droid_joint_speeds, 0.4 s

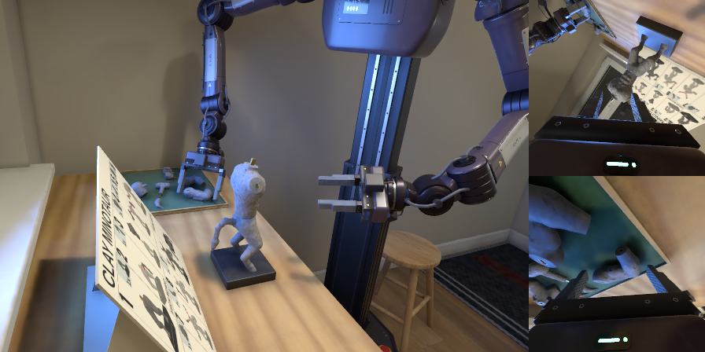R joints 38 69 -114 89 14 -9 -106, 334 -361 29, 46 19 -86, -38 92 0, 107. L joints -18 28 -13 91 -44 25 29, 389 75 192, 48 -87 -12, 73 47 -49, 51. Torso joints 944. Base. Camera 1006 368 474, -76 -55 -36, -61 79 8

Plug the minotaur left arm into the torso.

[0.00, 0.00, 0.00, 0.00, 0.00, 0.00, 0.00, 0.39, 0.00, 0.00, 0.00, 0.00, 0.00, 0.00, 0.00, 0.54, 0.000, 0.000, 0.000, 0.000]
